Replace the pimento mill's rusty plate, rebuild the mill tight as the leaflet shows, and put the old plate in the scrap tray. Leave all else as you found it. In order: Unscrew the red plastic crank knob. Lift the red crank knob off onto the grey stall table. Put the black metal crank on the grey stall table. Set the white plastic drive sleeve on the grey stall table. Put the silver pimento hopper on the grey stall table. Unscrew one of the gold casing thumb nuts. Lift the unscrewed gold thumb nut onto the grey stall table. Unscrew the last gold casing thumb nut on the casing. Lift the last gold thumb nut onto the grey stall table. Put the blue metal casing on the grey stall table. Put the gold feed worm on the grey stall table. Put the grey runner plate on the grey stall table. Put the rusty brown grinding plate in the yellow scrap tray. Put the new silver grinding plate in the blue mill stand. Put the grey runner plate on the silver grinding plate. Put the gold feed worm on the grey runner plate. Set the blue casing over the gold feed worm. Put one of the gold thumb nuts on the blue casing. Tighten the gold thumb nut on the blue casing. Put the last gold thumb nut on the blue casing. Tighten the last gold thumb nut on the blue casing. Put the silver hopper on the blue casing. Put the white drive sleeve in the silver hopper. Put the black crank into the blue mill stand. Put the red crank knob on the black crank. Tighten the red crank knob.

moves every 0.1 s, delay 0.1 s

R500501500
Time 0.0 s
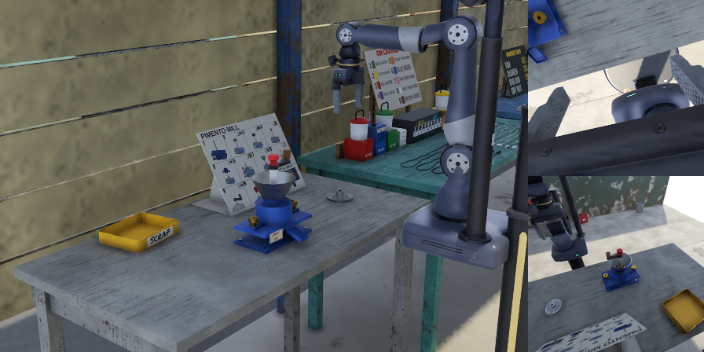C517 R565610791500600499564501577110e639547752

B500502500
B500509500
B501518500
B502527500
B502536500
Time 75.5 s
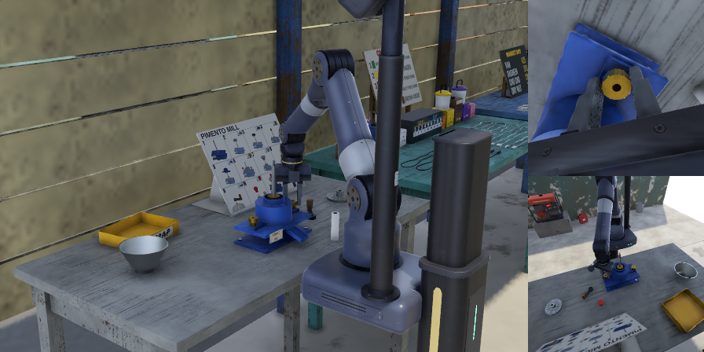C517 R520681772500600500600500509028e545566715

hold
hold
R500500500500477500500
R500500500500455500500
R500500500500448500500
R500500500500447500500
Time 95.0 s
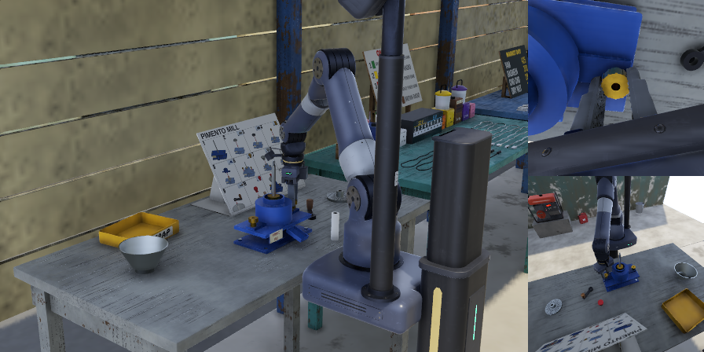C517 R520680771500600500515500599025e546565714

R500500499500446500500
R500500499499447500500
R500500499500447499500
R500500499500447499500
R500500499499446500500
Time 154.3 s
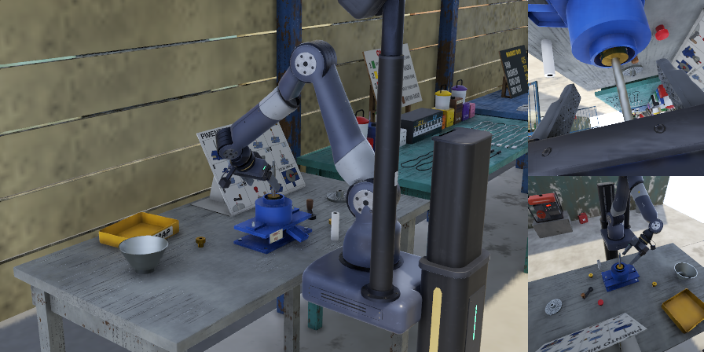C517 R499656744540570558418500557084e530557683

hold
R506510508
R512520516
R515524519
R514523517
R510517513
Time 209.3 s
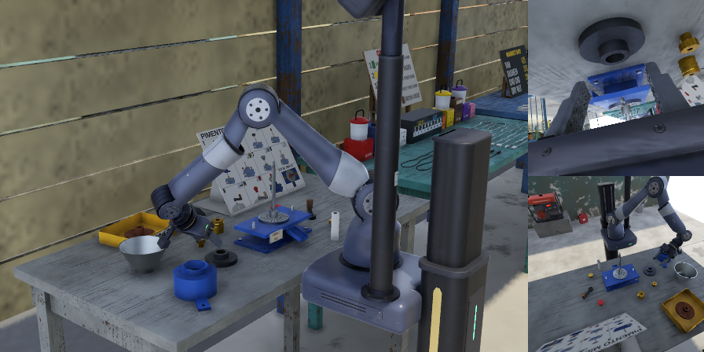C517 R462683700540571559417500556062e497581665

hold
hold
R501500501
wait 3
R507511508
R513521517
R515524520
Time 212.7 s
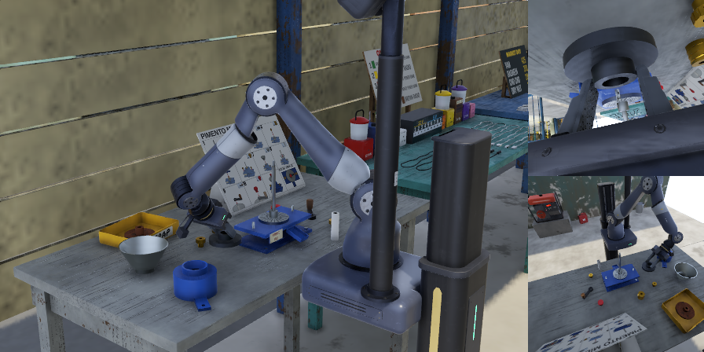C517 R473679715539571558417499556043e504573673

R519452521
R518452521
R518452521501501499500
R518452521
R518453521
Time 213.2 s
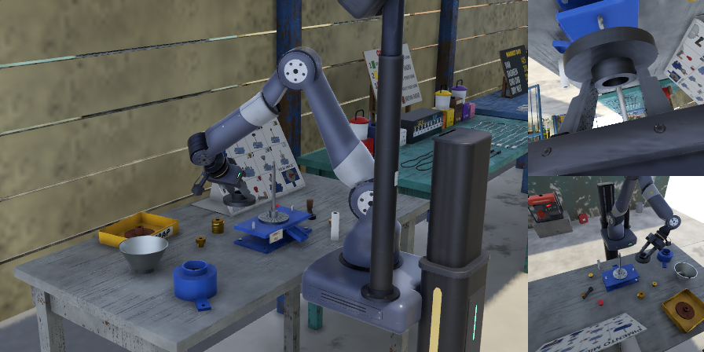C517 R483653726540571558417500556043e523559676

R520453522
R521456524
R524460528
R527468531
R528487532
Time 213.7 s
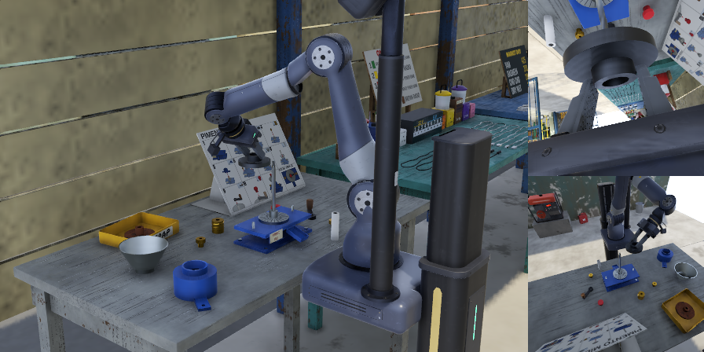C517 R494629739540571558418500557043e541552676

R527505530
R520513522
R513512514
R506508506
hold
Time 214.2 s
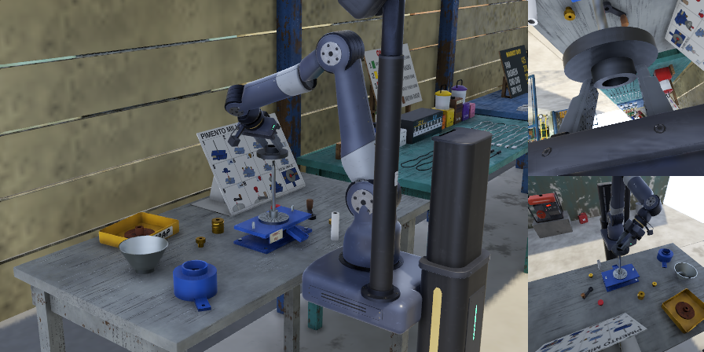C517 R506630753540571558418500557043e546551678

hold
hold
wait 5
R500507499
R500515499501501500500
R500518500
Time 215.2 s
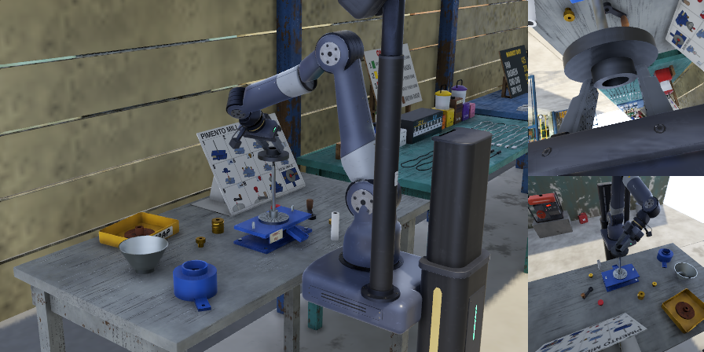C517 R507632753540571558418500557043e545551679

R500516500500500500500
R501509499
hold
hold
hold
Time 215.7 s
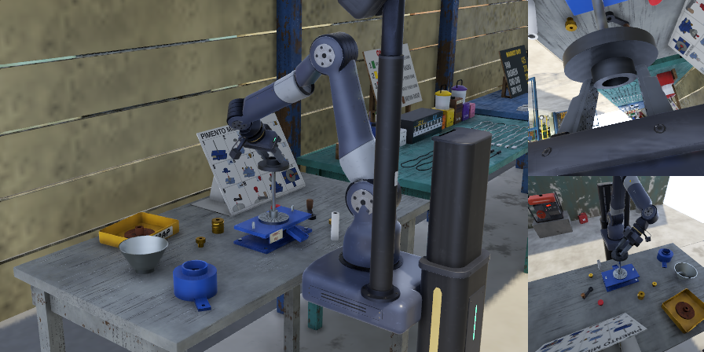C517 R507638753540571558418499557043e542552681

R500508500
R500519500
R500532499
R500540499
R500547499
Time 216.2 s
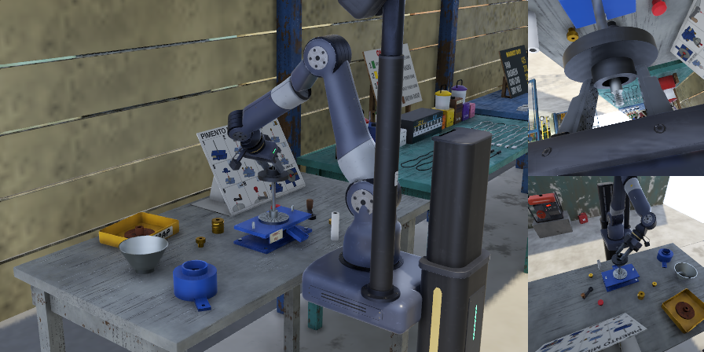C517 R506649754540571558418499557043e539554683

R500548499
R501545499
R501540499
R501529499
R500520499
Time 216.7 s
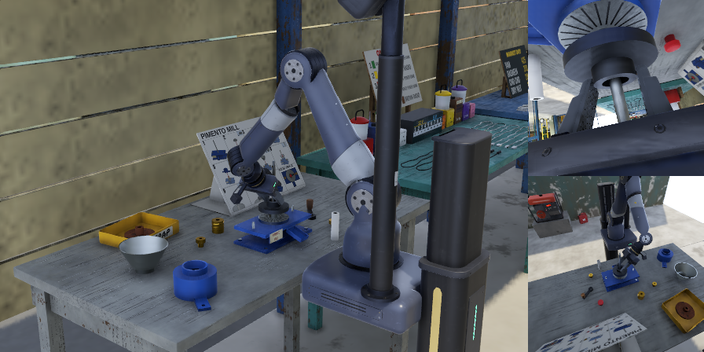C517 R507673754540570558418499557043e525563692

R500512499
R500507499
R500503499
hold
hold
R501503500499500501519
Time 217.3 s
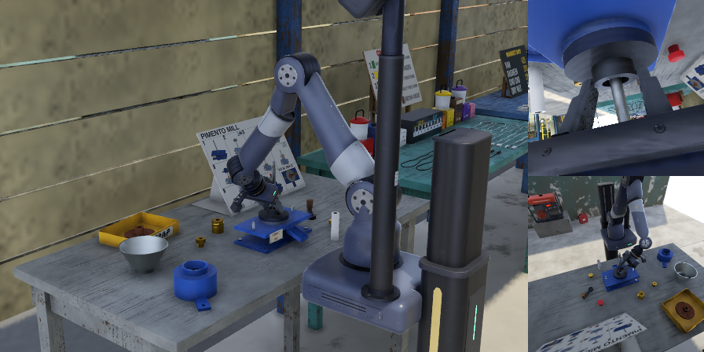C517 R506678754540570559418499557043e521566695

hold
hold
hold
hold
R500501500
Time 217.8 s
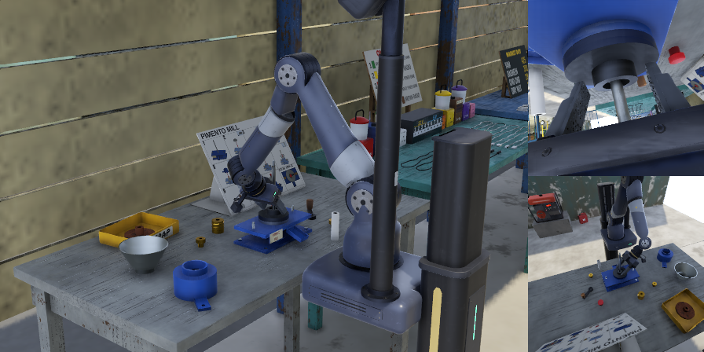C517 R506679754540571558418499557062e521566695

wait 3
R498496496
R496491492
R492486488
R488483486500500500497
R480484487
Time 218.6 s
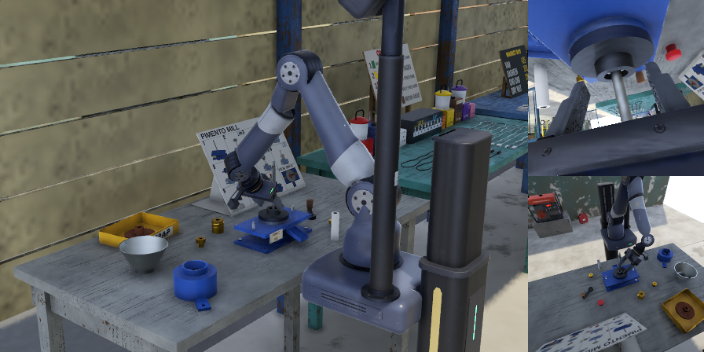C517 R504674750540571558418499557062e522564692

R473488492
R463496501
R457504509
R454508514500500499500
R456508515
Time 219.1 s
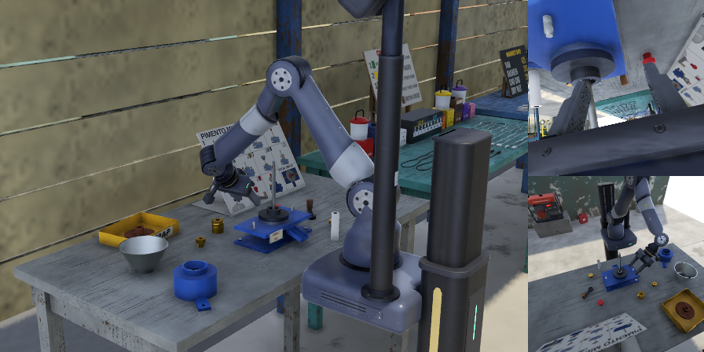C517 R485671749540571558418500557059e516568689

R455512513
R457516511
R461521509
R466524507
R476520505
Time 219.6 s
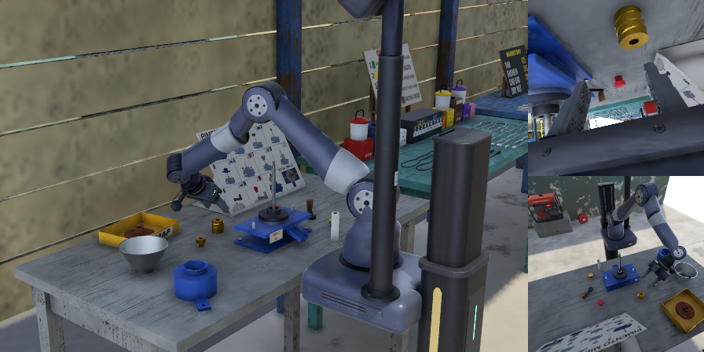C517 R462679755541571557418500558059e500585694

R484515503
R492507502
hold
hold
R501501500
R502502501
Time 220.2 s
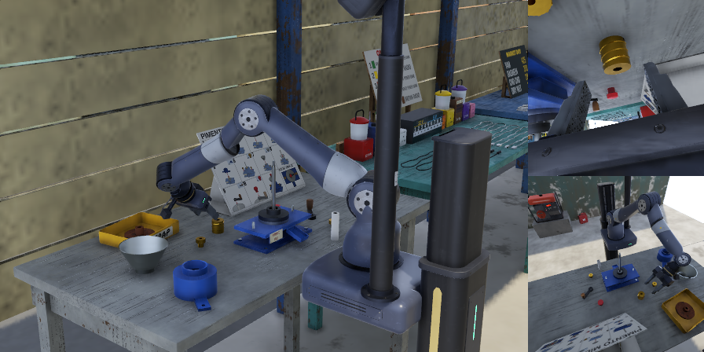C517 R455684756540571558418500557059e494594696

R507511508
R512520515
R515524519
R515522518
R511518514
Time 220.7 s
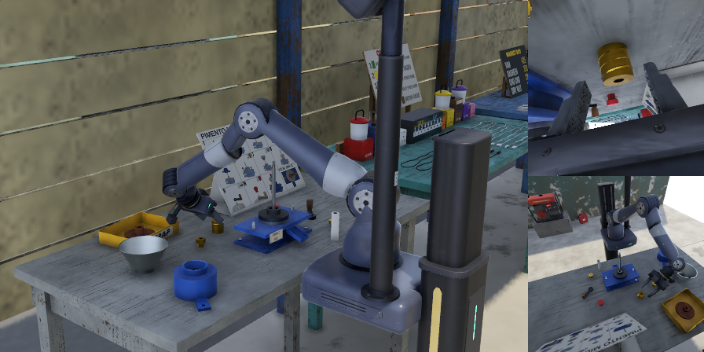C517 R459691762540571558418500557059e495597700

R507512509
R503505504
R502502501
hold
R501500500501500500460
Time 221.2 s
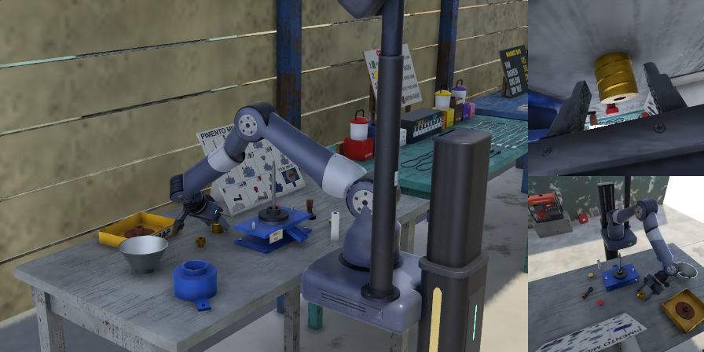C517 R463696766540571558418500557059e495599703

R500500500501500500460
R500501499500500500460
R500501500500500500460
R501500500500500500461
hold
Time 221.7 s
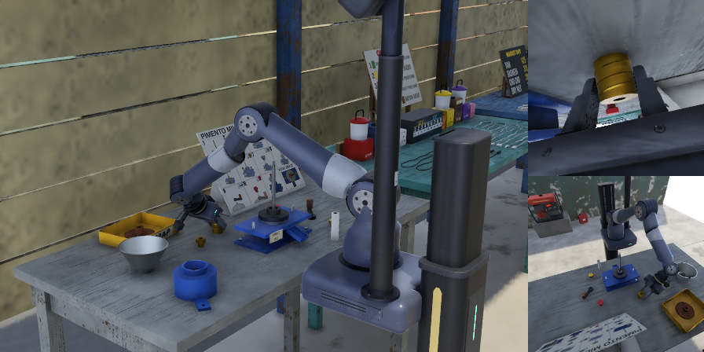C517 R463696766540570558418500557038e495600703

hold
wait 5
R501494500
R502486500
R505472499
R510460497
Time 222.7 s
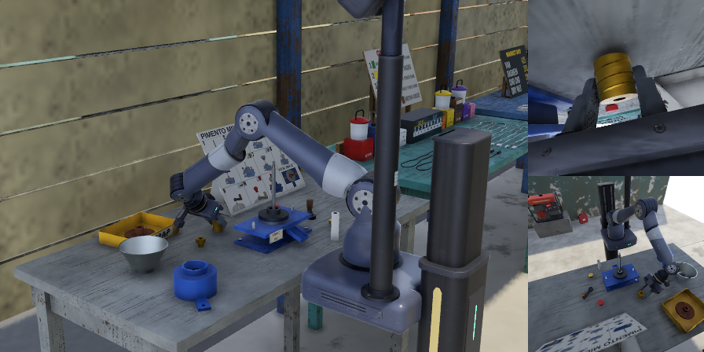C517 R463694766540571558418500557037e496597702

R516453495
R520452494
R522451493
R524452492
R525453492
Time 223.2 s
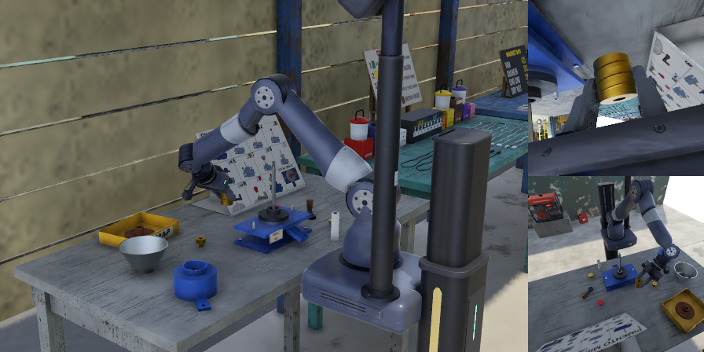C517 R471670764540571558418499557037e507578697

R525454493
R526454493
R528456492
R531458491
R534461490
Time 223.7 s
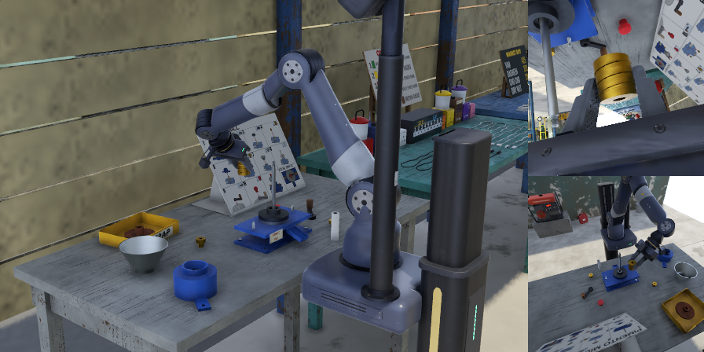C517 R486645760540571558418499557037e525561689

R536472489
R536483489
R530493491
R521499493
R510501496
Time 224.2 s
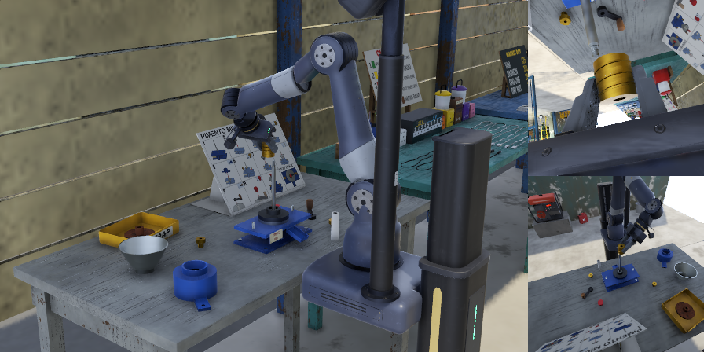C517 R504632754540571558418499557037e543552680

hold
hold
hold
R501500500501500500500
R501504500
R500512500
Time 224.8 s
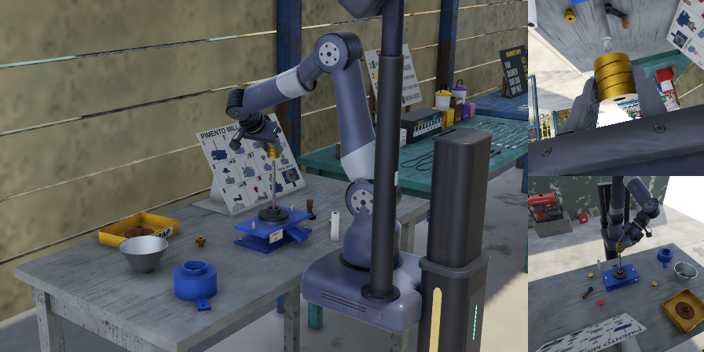C517 R507632753540570558418499557037e545551679

R500517500
R500518500
R500513500
R500506500
R501503500
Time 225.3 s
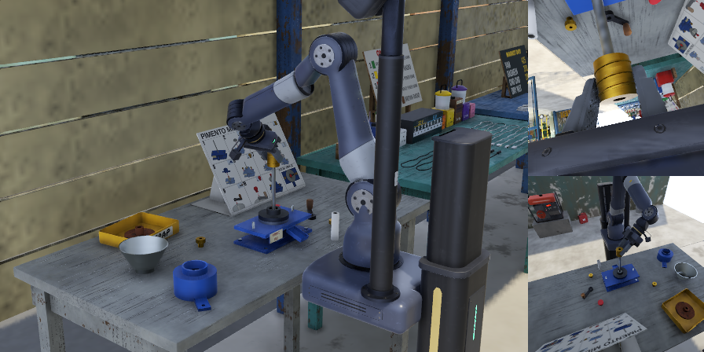C517 R506639753540570559418499557037e542552681

hold
hold
R500509500
R500521500
R500535500
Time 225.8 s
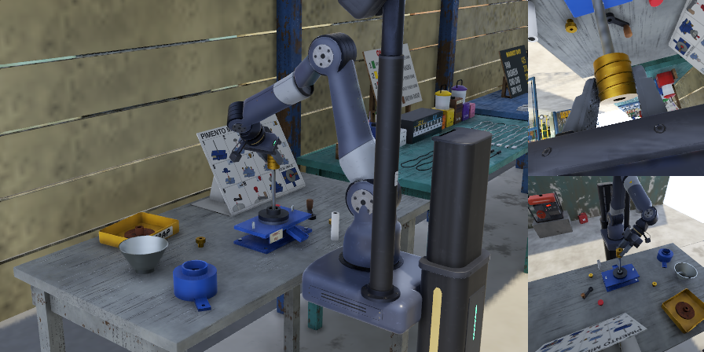C517 R507641753540570559418499557037e541553681

R500545500
R501550500
R501546499
R500536500
R500525499
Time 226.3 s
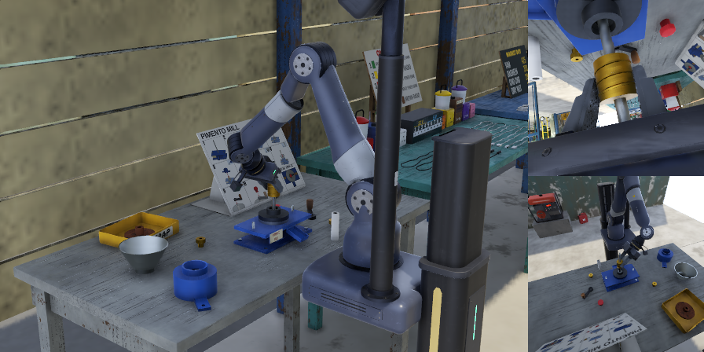C517 R507664754540570559418499557037e529560689

R500515499
R501509500
R501504500
hold
hold
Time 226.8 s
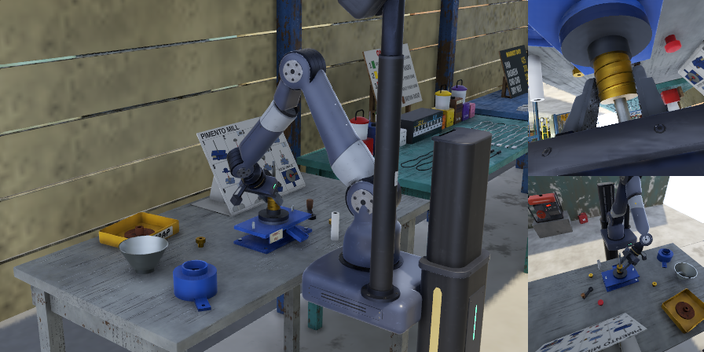C517 R507672754540570559418499557037e524563692

R500502500499500500523
hold
hold
hold
hold
hold
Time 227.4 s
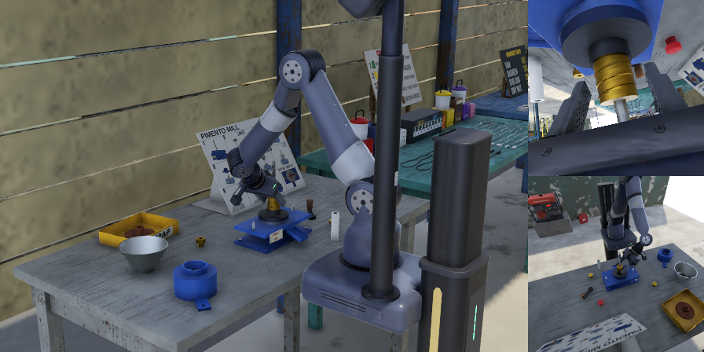C517 R506673754541570558418500557060e524563693

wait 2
R498497497
R496492493
R492486488
R489482482500500500524
R485483473500498500500
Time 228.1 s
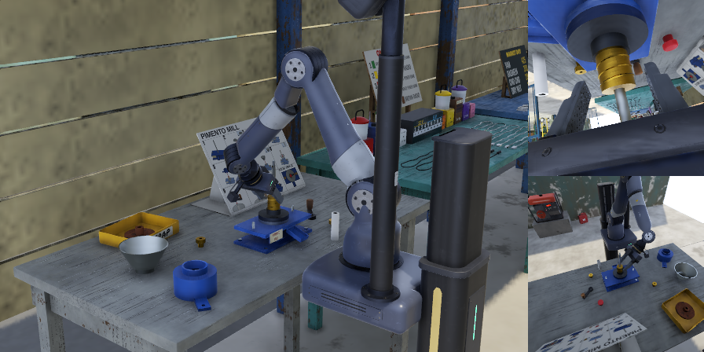C517 R504668750540570558418500557060e525562690

R481488463500495500500
R479495457500492500500
R479500454500489500500
R479504453500487500500
R479507452500486500500
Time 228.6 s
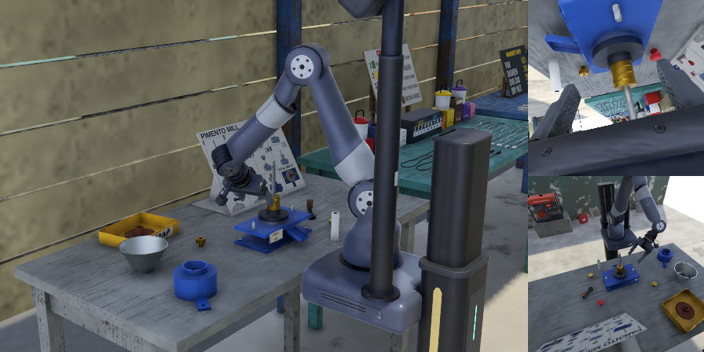C517 R493664728531570564411499545084e526558677

R479508453499484500500
R478508453499483500500
R479507453499483500500
R478507453499482500500
R478507453499482500500
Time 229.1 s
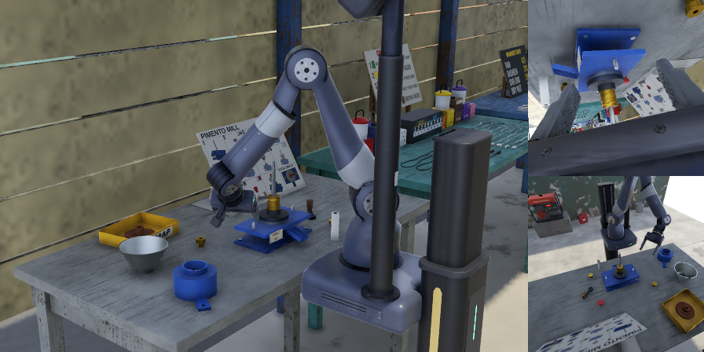C517 R481667702511570570401500515084e524558664

R478507452500482500500
R478506451500482501500
R478505451499483501500
R478505452499485500500
R478505452499486500500
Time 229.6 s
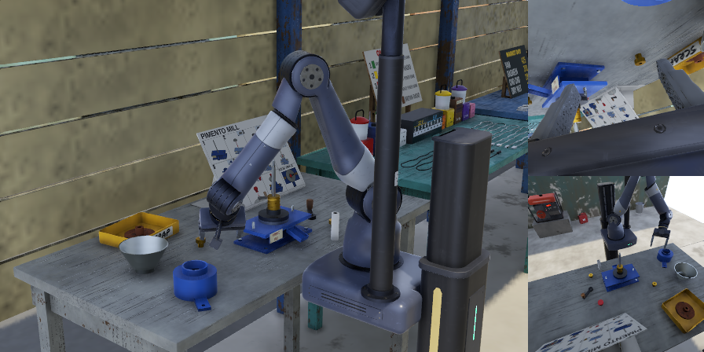C517 R469670675487570570402499483084e523560651

R479504453499488500500
R481503456500491500500
R485502466500495500500
R490502477
R495502489
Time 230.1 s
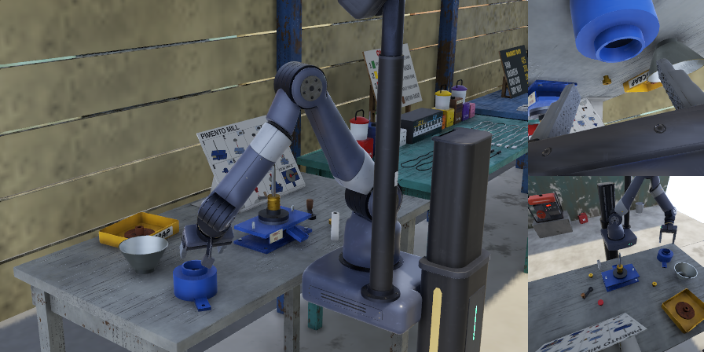C517 R460671652476570567406500467084e520564639

hold
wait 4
R500501501
hold
hold
hold
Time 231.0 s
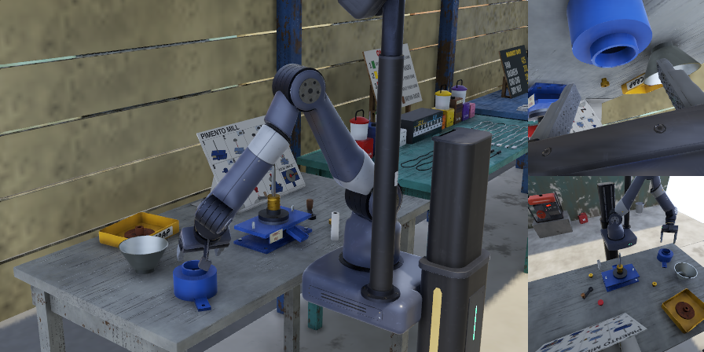C517 R459671651476571567406500467084e520565638

R498510510500499500500
R495520520
R493525523
R493523521
R495517516
R497512511
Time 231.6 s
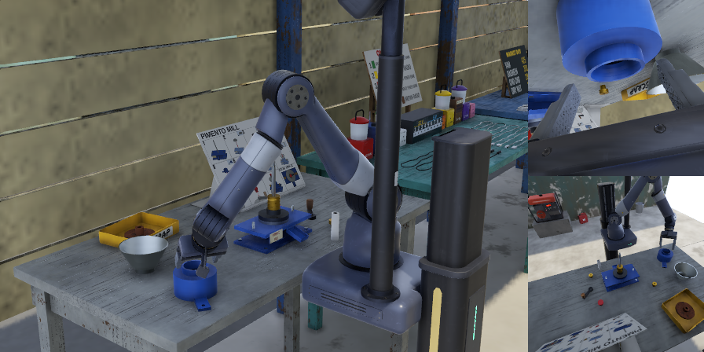C517 R456680660476570567406500466084e513570640

R499506505
hold
hold
R501500500499500500460
R501500501499500500460
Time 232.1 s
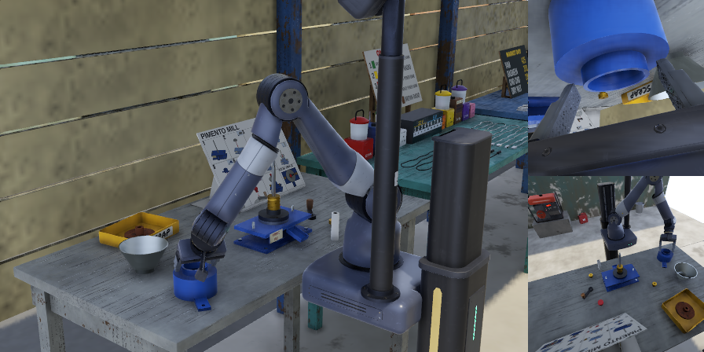C517 R455684662476570567406500466084e510571640

R500501501500500500460
R500501500500500500460
R501501500500500500460
R501501500500500500490
R501501500500500500490
R501501500500500500490
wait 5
R501495500
R501487502
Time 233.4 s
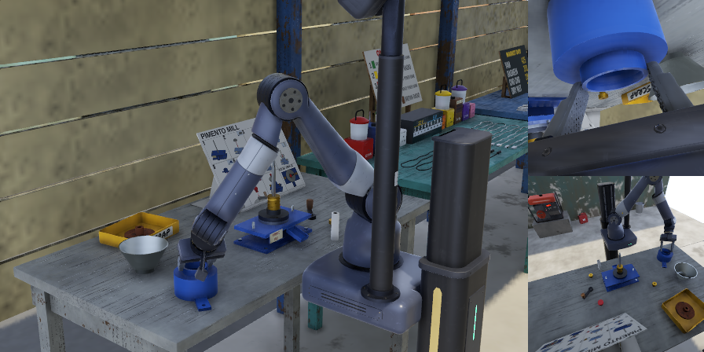C517 R455683663476571566406499466065e510571641

R504474509500501500500
R509464516500503500500
R513459523501505501500
R516459529501508501500
R518462532501510500500
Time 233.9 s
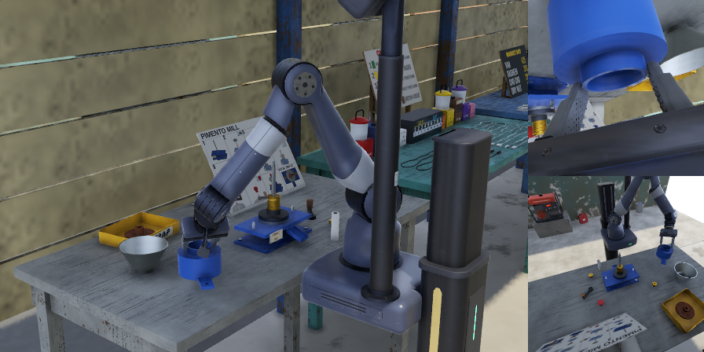C517 R458669669478571567405499470065e520562647

R519462534500511500500
R519463534500512500500
R519463534501513500500
R519463534501513501500
R520463534501514501500
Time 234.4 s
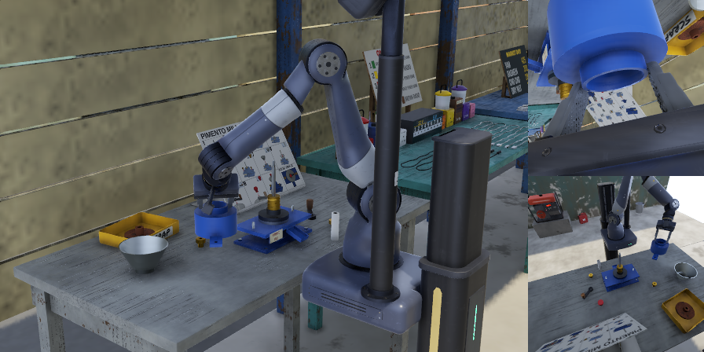C517 R468649687494571570400500491065e535553658

R521464535501515500500
R521466535501515500500
R521467535501514500500
R521467536501514500500
R521469537501514500500
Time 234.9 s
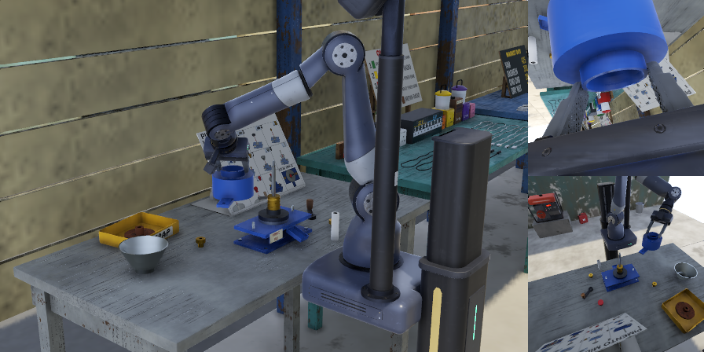C517 R480630706512571569402500518065e547549664

R522471538501514501500
R522473539501514501500
R523475541501513500500
R524480543501512500500
R525484544501511500500
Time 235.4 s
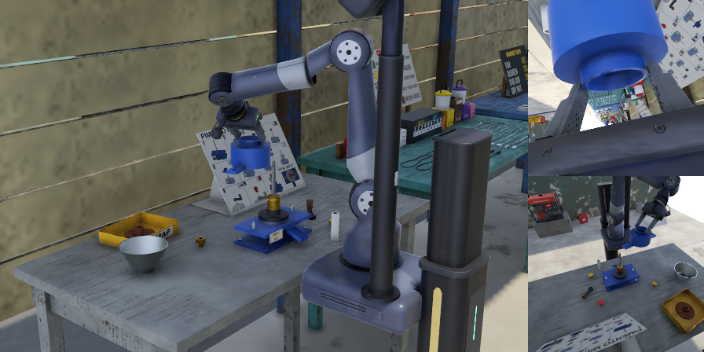C517 R492615727530571564410499543065e552548668

R524491544501510499500
R524500544501509499500
R521513539501506500500
R516524529501503500500
R508536516
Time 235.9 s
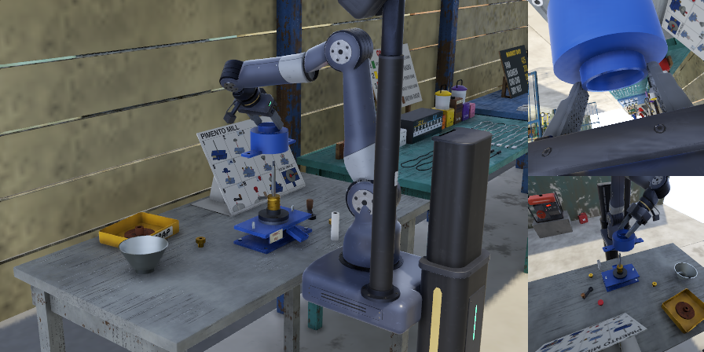C517 R505613750540571558418499558065e551549674

R502544505500500500500
R499547500
R499549499
R500550499
R500549499
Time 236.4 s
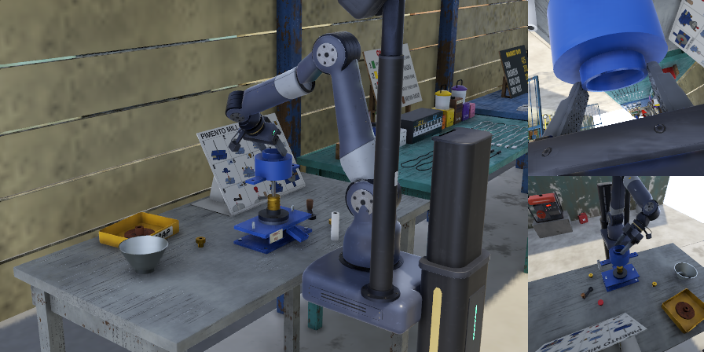C517 R507636754541571558419499559065e543552681

R500545499
R500539499
R501531498
R500520499
R500510499
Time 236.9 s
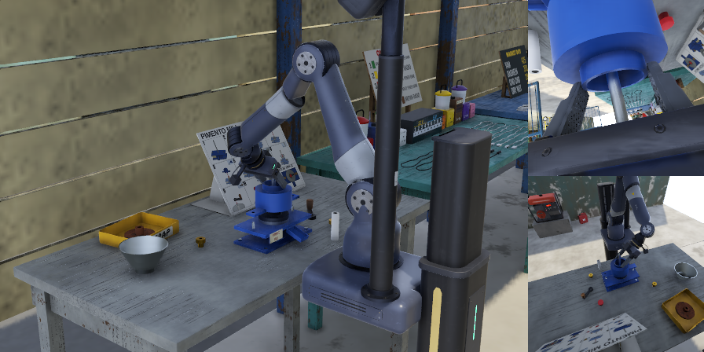C517 R507659754541570558419499559065e532558688

hold
hold
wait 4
R500499499
hold
hold
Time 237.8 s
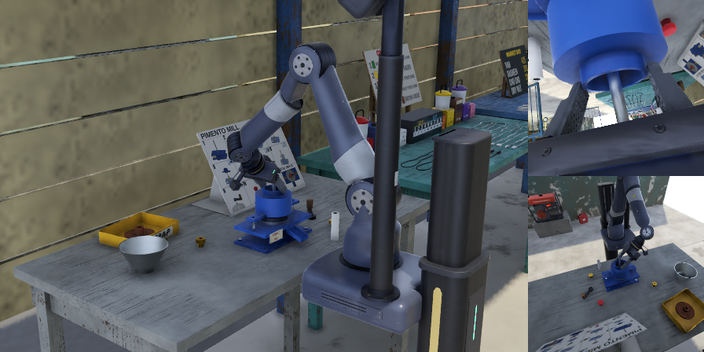C517 R506662754541571558419499559065e530559689

hold
R501506499
R501511499
R500508499
hold
hold
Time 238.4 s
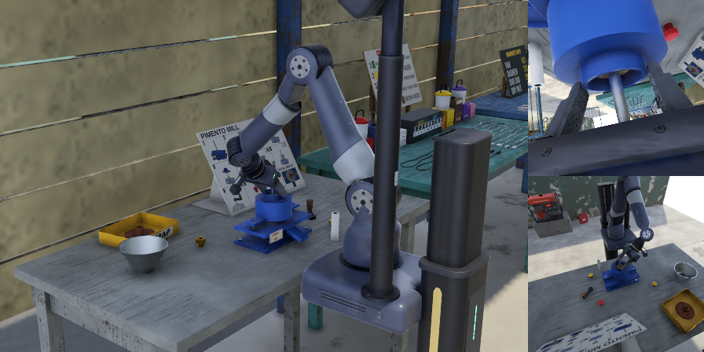C517 R507665754541570558419499559065e528560690

hold
R501505500
R501510500
R501510500
R500506499
R500503499
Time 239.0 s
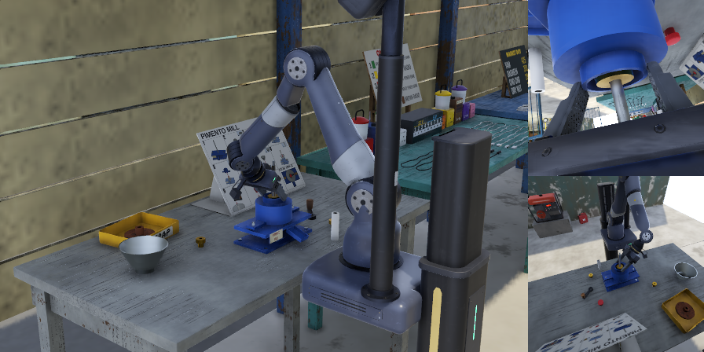C517 R507668754541571558419499559065e526561691

R500501499500500500500
hold
hold
R501502500500500500519
hold
hold
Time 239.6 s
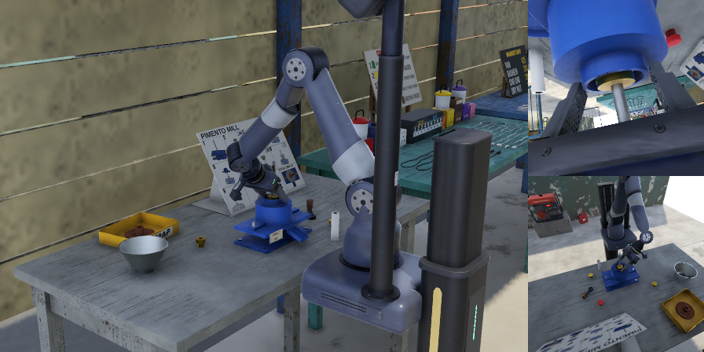C517 R507669754542570558419500559073e526562691

R500501500
hold
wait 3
R498496497
R495492493
R492486488
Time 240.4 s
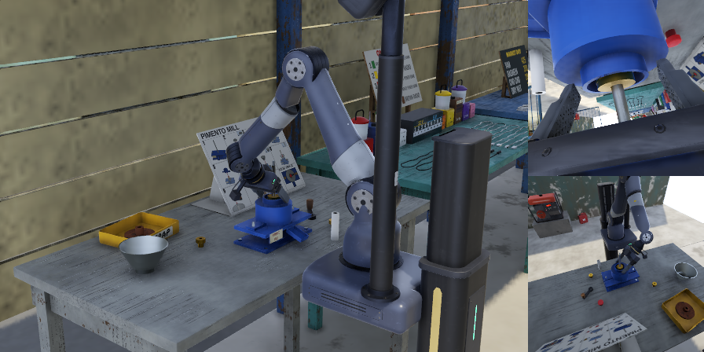C517 R506668753542570558419500559084e526562691

R488483485499500501462
R480486483497501503500
R471495484494501505500
R462509487489502508500
R456522490483503512500
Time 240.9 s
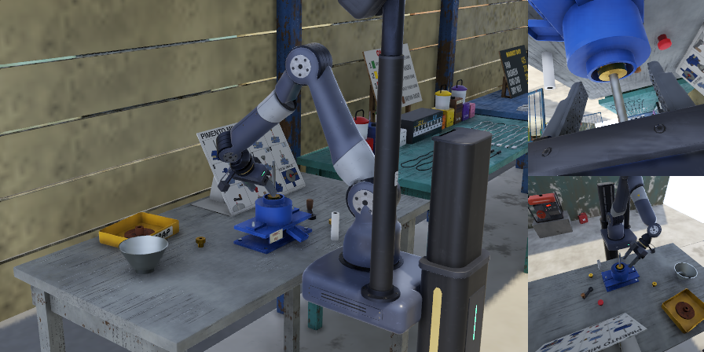C517 R497662745539575554419499559063e527559685

R454528492480503515500
R454528493479503517500
R453527492479503517500
R452525491480503517500
R453522491483503515500
